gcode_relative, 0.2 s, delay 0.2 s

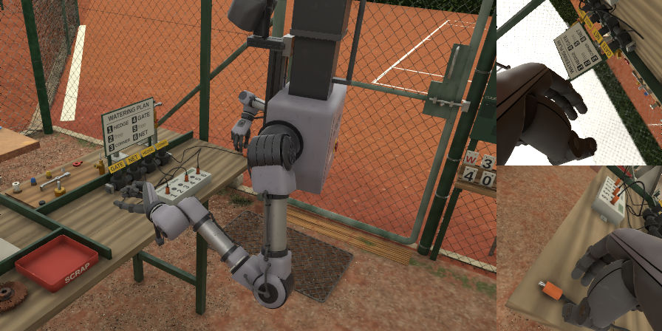R 392 -599 45, -4 1 -100, 21 98 0, 33, tips 15 23 124, 23 71 125, 5 70 125, -11 40 66, -27 38 59. L 485 240 207, 99 16 -5, -16 98 -8, 33, tips 15 -23 124, 23 -70 125, 5 -71 125, -11 -40 66, -27 -38 60. Base. Camera -186 1127 893, 27 -85 -46, -94 -33 7

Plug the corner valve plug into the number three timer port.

T1 G91 G1 X-5.1 Y1.8 Z-15.6 A0.0 B-0.1 C-0.3 S23.7
T1 M100 (thumb) 0.0 1.9 0.0
T1 M100 (index) 0.0 -2.0 0.0
T1 M100 (middle) 0.0 -2.4 0.0
T2 G91 G1 X0.0 Y0.0 Z0.0 A0.0 B0.0 C0.0 S32.3
